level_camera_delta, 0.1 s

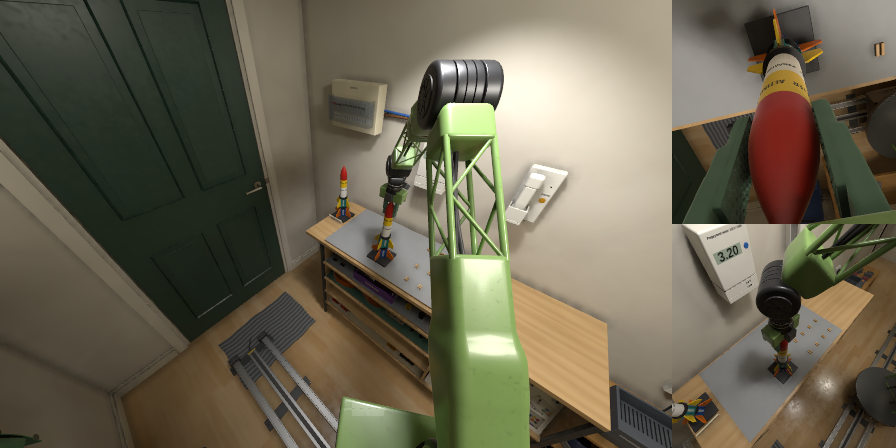R 252 632 853, 0 100 0, 74 0 -67, 41. Base. Camera 931, 0 63 78, 100 0 0

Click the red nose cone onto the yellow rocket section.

R500501500500500500512 B500500500
